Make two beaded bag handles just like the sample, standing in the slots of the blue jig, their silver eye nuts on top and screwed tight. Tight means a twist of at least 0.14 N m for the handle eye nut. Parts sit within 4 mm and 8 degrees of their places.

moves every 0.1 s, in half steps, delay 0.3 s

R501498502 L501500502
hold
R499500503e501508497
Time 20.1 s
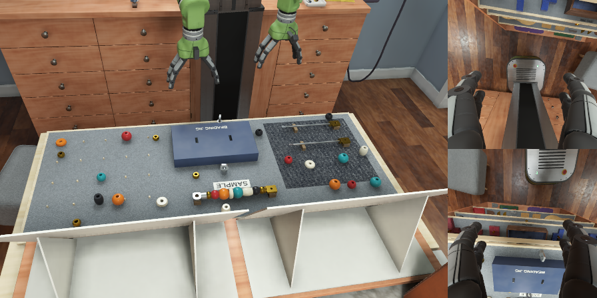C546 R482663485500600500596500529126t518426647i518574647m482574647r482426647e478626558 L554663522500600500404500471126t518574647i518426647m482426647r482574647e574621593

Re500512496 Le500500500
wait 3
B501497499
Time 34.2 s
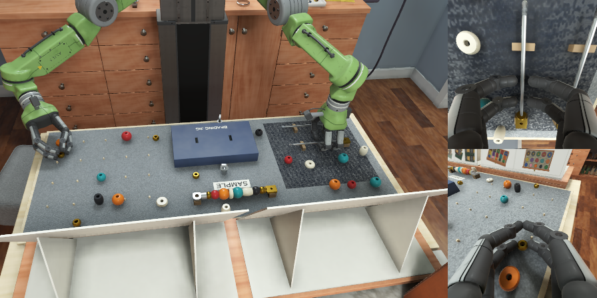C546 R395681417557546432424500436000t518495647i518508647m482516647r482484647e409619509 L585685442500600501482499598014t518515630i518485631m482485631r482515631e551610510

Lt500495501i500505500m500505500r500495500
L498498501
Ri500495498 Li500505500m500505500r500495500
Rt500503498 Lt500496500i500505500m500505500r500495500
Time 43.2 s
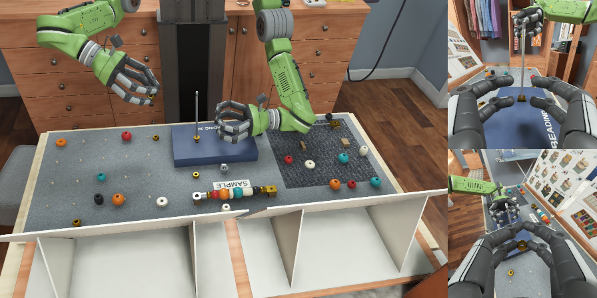C546 R466631428587548488486500401000t518495646i518508646m482514647r482484646e429609510 L502662435401498483483500599024t518520631i518480631m482480631r482520631e544624509

R582498515
R568508514499498498500
R540508509
hold
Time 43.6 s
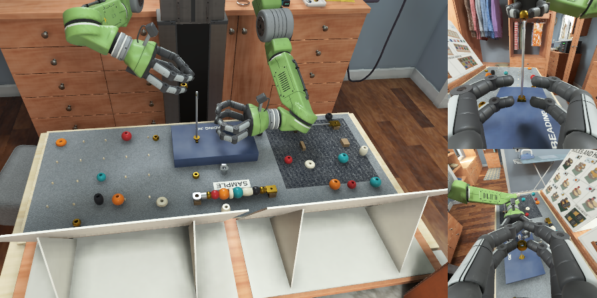C546 R486625431588548500500501400000t518495646i518508646m482514647r482484646e433608508 L501662435401498483483500599024t518520631i518480631m482480631r482520631e543624509

hold
hold
R499500503
hold
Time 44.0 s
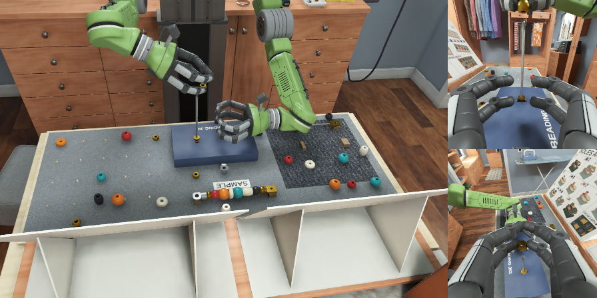C546 R494627433588547501500501400000t518495646i518508646m482514647r482484646e435609509 L502662435401498483483500599024t518520631i518480631m482480631r482520631e543625509

Lt500502502i500499502m500498502r500502502
Lt500511510i500489510m500488510r500512510
Lt500528516i500469517m500469517r500531517
Lt500541514i500455514m500455514r500545514
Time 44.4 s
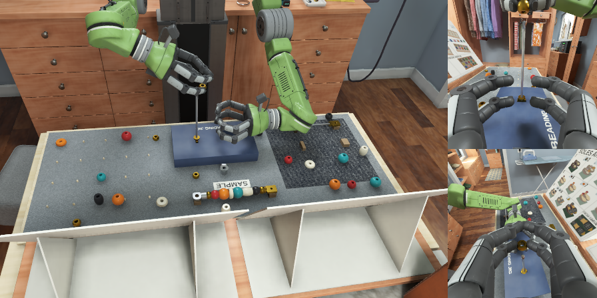C546 R494627433588547500500501400000t518495646i518508646m482514647r482484646e434609509 L501662435401498483483500599025t518520631i518480631m482480631r482520631e543625509

Lt500540506i500459505m500459505r500541505
Li500475499m500475499
Lt500513498i500489498m500489498r500511498
hold
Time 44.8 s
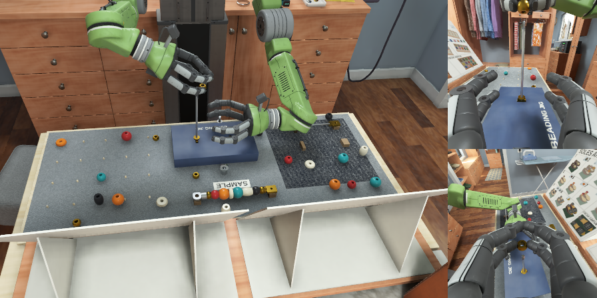C546 R494627433588547500500501400000t518495646i518508646m482514647r482484646e434609509 L501662435401498483483500599108t518561649i518437649m482437648r482563649e543625509

hold
R487504501 L513498511501504490500t500490500i500505500m500506500r500494500
R478510501 L529496518502508480500t500487500i500511500m500512500r500488500
R480514502t500502498 L539494524503512473500t500488500i500511500m500512500r500488500
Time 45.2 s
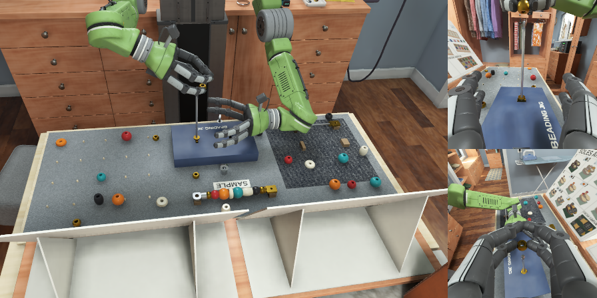C546 R494627433588547500500501400000t518495646i518508646m482514647r482484646e434609509 L501662435401498483483500599126t518574647i518426647m482426646r482574647e543625509

R492518502 L545494525502516468500t500493499i500510499m500511499r500489499
R499528503t500502499 L546494527503518466500t500495500i500510500m500511500r500489500
R501540502 L548494527502518464500t500496500i500511500m500512500r500489500
R499558503 L547496528500518465500t500495500i500511500m500513500r500488500
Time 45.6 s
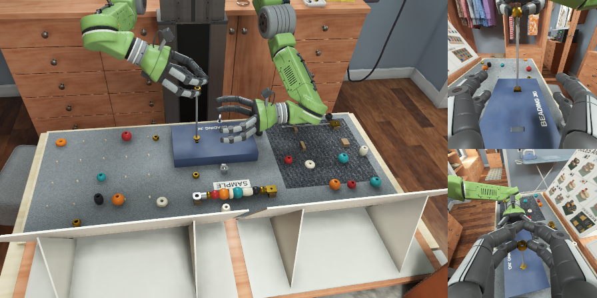C546 R490630432588547500500501400000t518495645i518508646m482514647r482484646e434610509 L509662439402517491491500600105t518560647i518438647m482440647r482560647e546621511

R498574501 L547496528499518466500t500494500i500511500m500512500r500488500
R499584503 L545496529498518464500t500493500i500511500m500512500r500488500
R499586503 L545496529498518464500t500492500i500511500m500512500r500488500
R498586504 L546496531498518464500t500491500i500512500m500512500r500488500
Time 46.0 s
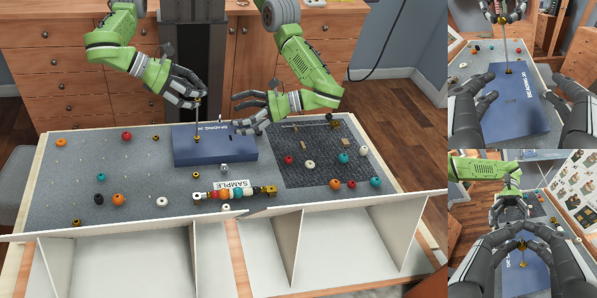C546 R490642432588547501500501400000t518495646i518508646m482514647r482484646e434614509 L520662445409541503503500600086t518553647i518451647m482454647r482546647e547616512

R497584502 L546498531496518465500t500491500i500512500m500512500r500488500
R498574501 L549500532494518466500t500491500i500512500m500505500r500490500
R499560503 L551498533494520466500t500489500i500505500m500505500r500495500
R499534503498502501500 L557498534493522467500t500488500i500506500m500504500r500496500
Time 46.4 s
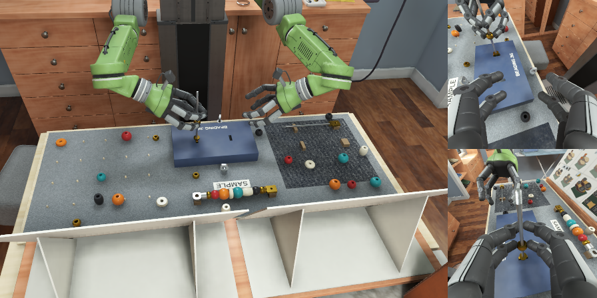C546 R490661432588547501501501400000t518495646i518508646m482514647r482484646e434621508 L530662451423563511515500599062t518543647i518465647m482468647r482532647e547611514

L561500537493524467500t500495500i500502500m500502500r500498500e498480513
L566500538492524470500t500497499i500510498m500508498r500492498e499480514
L573500538491526473500t500497500i500502500m500501500r500499500e502488515
L579504540490528476500t500498500i500502500m500502500r500498500e505498516
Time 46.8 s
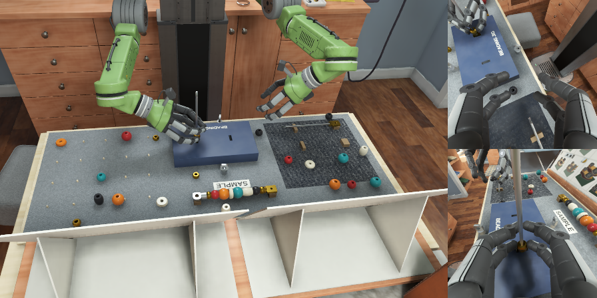C546 R490669432588547500500500400000t518495646i518508646m482514647r482484646e434623508 L543663458443580517529501596042t518530647i518473647m482473647r482526647e546608518

Rt500503499 L586502540489530477500t500494499i500505499m500505499r500495499e506502515
L593500541491532480500t500499500i500499500m500499500r500502500e511504512
L598502540493534483500t500498500i500497500e517502506
L599502539492534486500m500496501r500505501
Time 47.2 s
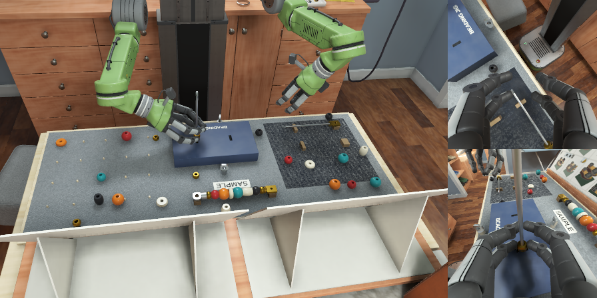C546 R490669432588547500500500400000t518495646i518508646m482514647r482484646e434622508 L560663466462590520547501588035t518528646i518477646m482477646r482522646e547606522

L598506538490534487500e522508506
L593518536491532489500
L581530532492528491500e519520505
Re501496497 L549546520494516494500e512524505
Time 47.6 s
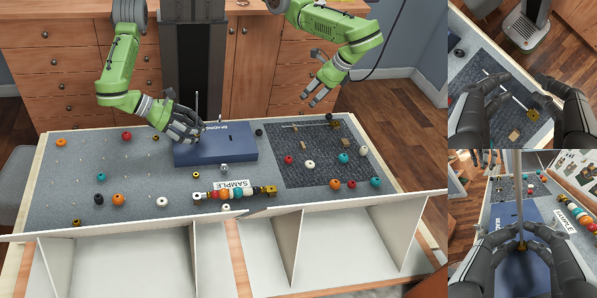C546 R490669432588547500500500400000t518495646i518508646m482514647r482484646e434622508 L582664475476595521567501574035t518526646i518475646m482475646r482525646e551608524

L519554510497508495500
L502538503
hold
hold
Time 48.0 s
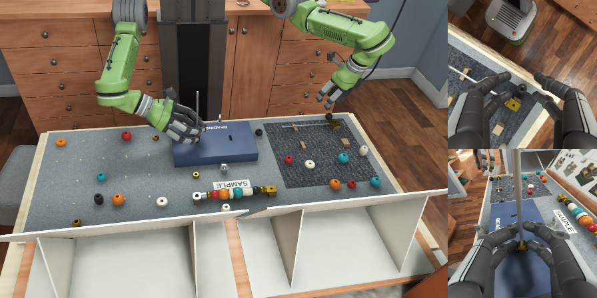C546 R490669432588547500500500400000t518495646i518508646m482514647r482484646e434622508 L594674479482596520576500565035t518526646i518474646m482475646r482526647e554613524

L498500501
hold
hold
hold
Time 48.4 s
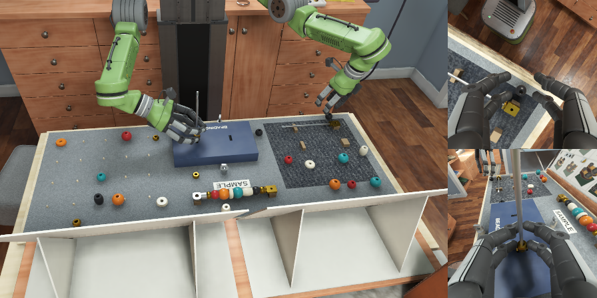C546 R490669432588547500500500400000t518495646i518508646m482514647r482484646e434622508 L594675479483597520576500564035t518526646i518474646m482475646r482526647e554614525

Rt500502499
hold
L497498499
hold
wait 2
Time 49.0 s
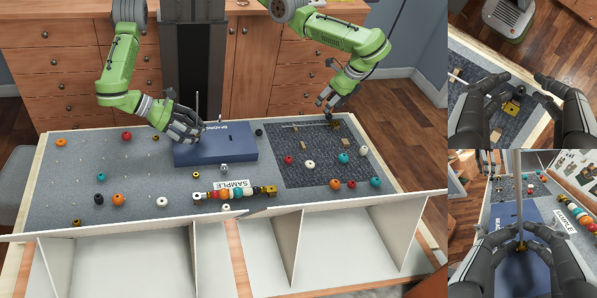C546 R490669432588547500500500400000t518495646i518508646m482514647r482484646e434622508 L594675479483597520576500564035t518526646i518474646m482475646r482526647e554615525

Rt500500499i500499499m500497499r500505499e500488493 L497510502t500496500i500505500m500505500r500495500
R497498502499498498500t500492500i500506500m500501499r500500499 L497524502
Rt500483501i500514501m500507500r500495500 L497530502t500496500m500505500r500495500
R498500501500500500500t500482501i500516501m500508500r500493500 L497528502t500496500i500505500m500505500r500495500
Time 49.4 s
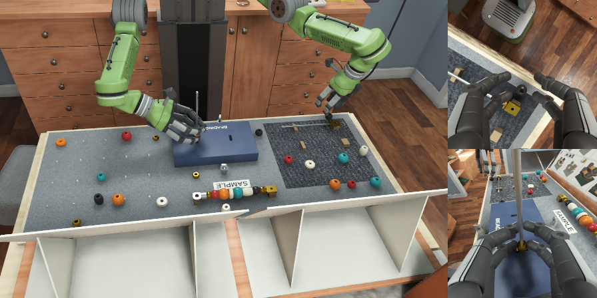C546 R490669432588547500500500400000t518495646i518508646m482514647r482484646e434621507 L594676478483597520576500565034t518525646i518475646m482475647r482525647e554615524

Ri500511500 L499516503t500496500i500505500m500505500r500495500
R497498502t500496500i500505500 L499504503t500496500m500505500r500495500
R476494502 Lt500496500i500505500m500502500r500495500
R455492503 Lt500496500i500505500m500500499r500500499
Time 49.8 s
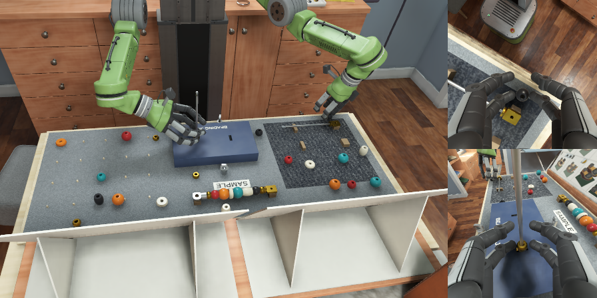C546 R490669432588547500500500400029t518477647i518522647m482522647r482479646e434620507 L593682479483596520577500564022t518519646i518481646m482482647r482519647e553618524

R443488498501500502500 Lt500496500m500500499r500500499
R439482491500502504500t500501500i500499500 Lt500496500i500505500
R442462471499506514500 Lt500496500i500505500m500500501
R446446455501510522500 Lt500496500i500505500m500499500
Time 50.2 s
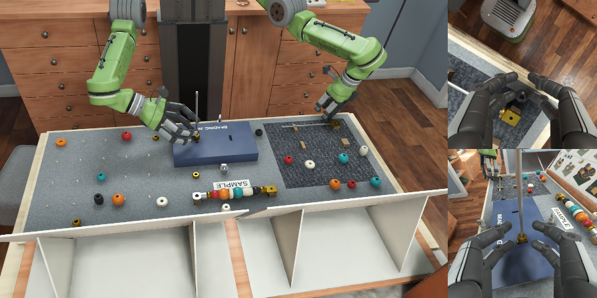C546 R482668432588547500500500400031t518476647i518524647m482523647r482477647e432619507 L593682479483597520576500564012t518514646i518486646m482482646r482518647e553618525

R450438446502512527500 Lt500496500i500505500
R451436443503512529500 Lt500496500i500505500
R451436443503512529500 Lt500496500i500504500
R452438445502512527500 Lt500499500i500501500m500501500
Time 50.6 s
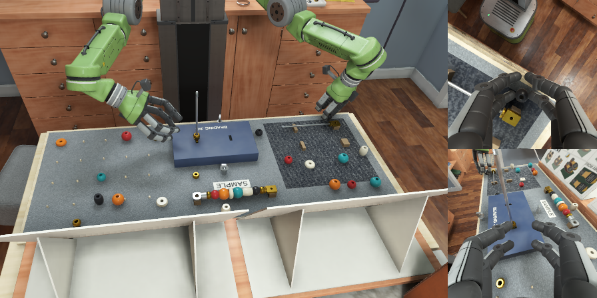C546 R470658423581559495494500400030t518477647i518523647m482523647r482477647e429614503 L593682479483597520576500564001t518509646i518492647m482481647r482518646e553618525

R458446452502512524500 Lt500496498i500507497m500507498r500494498
R468460465502508520500 Lt500498500i500503499m500502500r500498500
R483476482 Lt500499500i500502499m500501500r500500501
R493490495499502503500 Lt500497499i500506498m500504499r500496499
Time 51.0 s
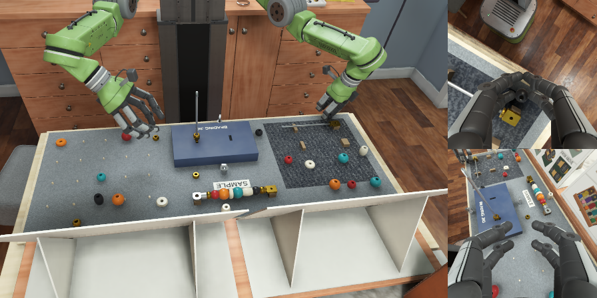C546 R460646411567573490485500401029t518477647i518523647m482523647r482477647e428605494 L593682479483597520576500564000t518507647i518494647m482482646r482518646e553618525

R498498501 Li500506497
Lt500496498i500507497m500505498r500495498
hold
Lm500505499
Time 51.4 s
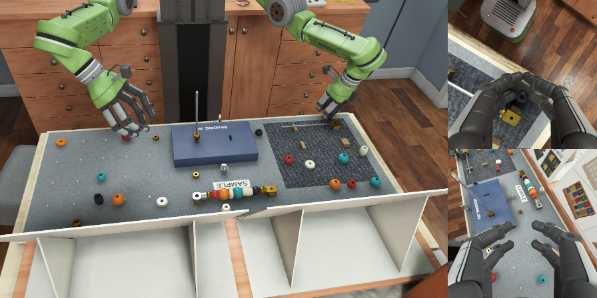C546 R458644409564576489483500401029t518477647i518523647m482523647r482477647e428602492 L593682479483597520576500564000t518507647i518494647m482482646r482517646e553618525

L498482501
L497458499498498501500
L481444490498492501500i500506498
L456440477500484500500
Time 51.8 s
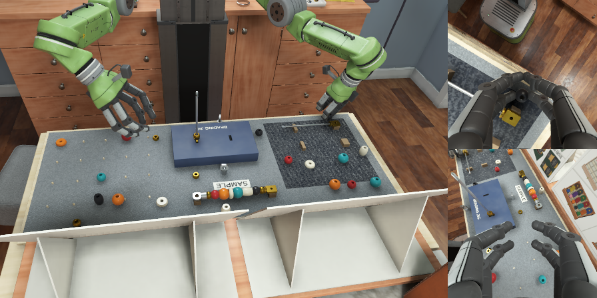C546 R458644408564576489483500401029t518477647i518523647m482523647r482477647e428603492 L593681478483597520576500564000t518507647i518495647m482483646r482517646e553617525

L435444464501476502500
L423450455501470502500t500497498i500505497
L418454450501468502500e479470487
L417456449501468502500e480484486
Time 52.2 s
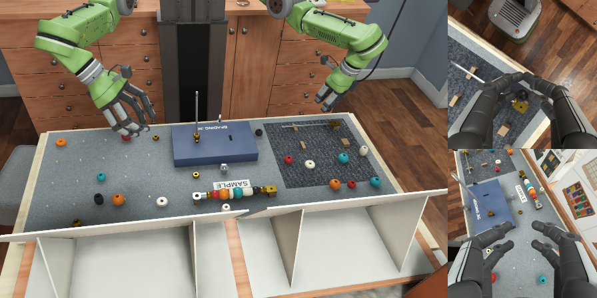C546 R458644409564576489483500401029t518477647i518523647m482523647r482477647e428603492 L585669474482597517569500572000t518507647i518495647m482483647r482517646e550609525

L417456449501468502500t500497499i500505498e482490485
L416454451499466503500e481492483
L416452451499466503500e481492483
L416454454501468502500e482494481
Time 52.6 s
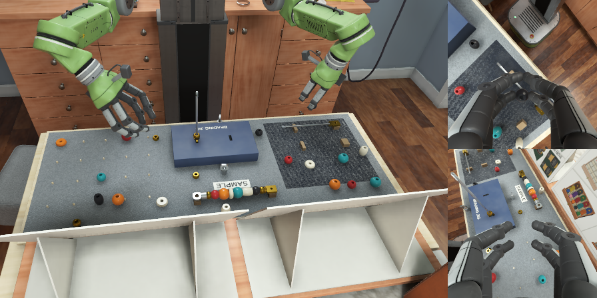C546 R458644408564576489483500401029t518477647i518523647m482523647r482477647e428602492 L568660462478597513550500586000t518507646i518495646m482483647r482517646e546605523

L416452454500468500500e480492482
L415454457498466501500i500504498e480490482
Re501498497 L413452458499466503500t500498499e479492480
Re501496497 L414452460499466503500e478494478
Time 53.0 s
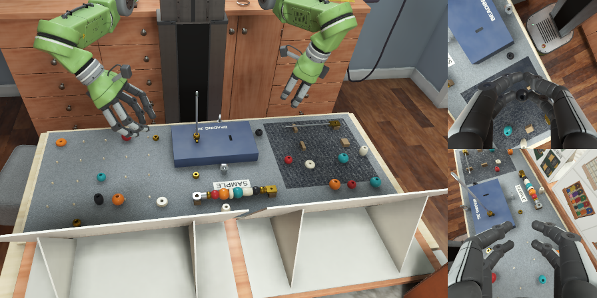C546 R458644409564576489483500401029t518477647i518523647m482523647r482477647e428603492 L550650452476597508528499596000t518507646i518495646m482483647r482517646e541603519

L413452462499466503500
L414452464498466501500
L414452467498466501500
L414452467498466501500
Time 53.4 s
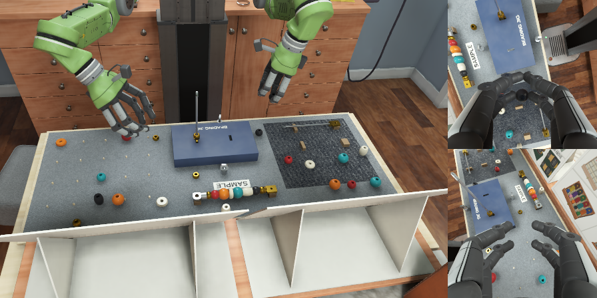C546 R458644408564576489483500401029t518477647i518523647m482523647r482477647e428602492 L532640443474597501503500600000t518508646i518495646m482483647r482517646e536600515

L413456470501468502500
L412460472499472503500
L412472480498476501500
L413484490498482501500
